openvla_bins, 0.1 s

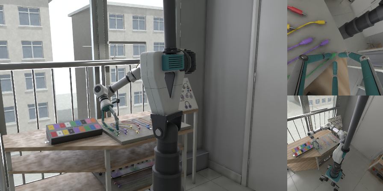R -173 204 1490, 40 81 -42, -51 -19 -84, 24, tips 0 -18 199, 16 9 199, -16 9 199. Base. Camera 533, -1 -98 -18

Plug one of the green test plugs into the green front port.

129 130 128 125 134 127 22 128 129 127 127 128 127 129 128 127 128 128 128
